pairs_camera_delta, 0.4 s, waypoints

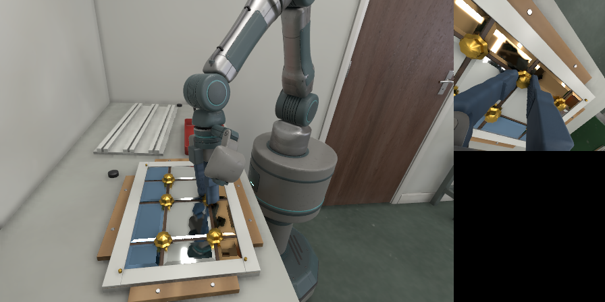R -37 112 570, 2 95 32, 56 26 -79, 22. Base. Camera 405, 8 -88 -48

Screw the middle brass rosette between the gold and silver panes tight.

position x=-9 y=+0 z=-2 rotation rx=-4.5 ry=+45.3 rz=+24.2 grip=-22 | base forward=+0 left=+0 turn_left=+0.0
